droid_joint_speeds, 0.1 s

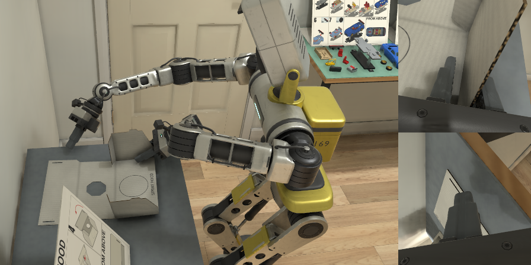R joints 66 30 -67 54 -78 43 43, 677 -146 32, 51 61 -61, -39 -47 -79, 0. L joints 92 -14 -121 93 -139 87 124, 452 -99 24, 82 5 -58, 3 -100 -5, 24. Torso joints 339. Base. Camera 464 980 1068, -14 -74 -65, -99 11 9

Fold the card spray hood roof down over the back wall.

[0.00, 0.00, 0.00, 0.00, -0.01, 0.00, 0.01, 1.00, -0.01, 0.03, -0.02, -0.01, -0.03, -0.03, -0.01, 0.78, 0.001, 0.000, 0.000, 0.00]
